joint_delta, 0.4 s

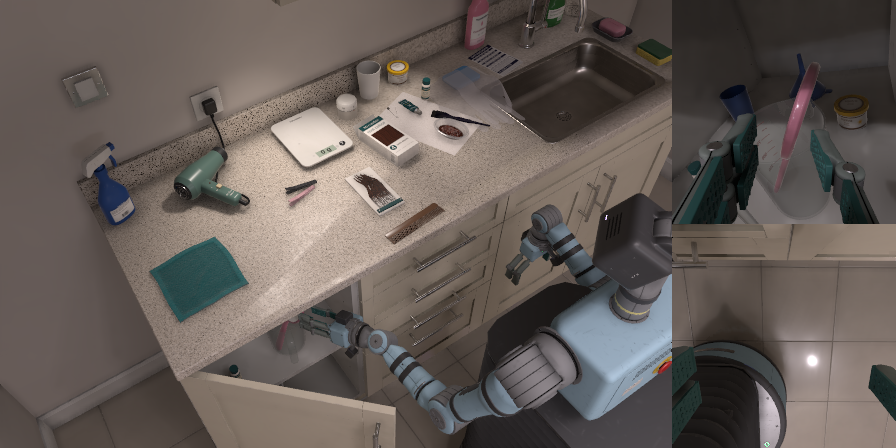R joints 20 5 93 5 -110 0, 406 -240 646, 5 0 -100, 0 -100 0, 120. L joints 16 11 72 -43 -25 42, 588 380 714, 88 39 -27, 33 -91 -26, 42. Torso joints 207. Camera -249 720 2111, 58 -31 -75, -53 -84 -7

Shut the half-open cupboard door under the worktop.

R499500501500500500500 L347533749593385446500
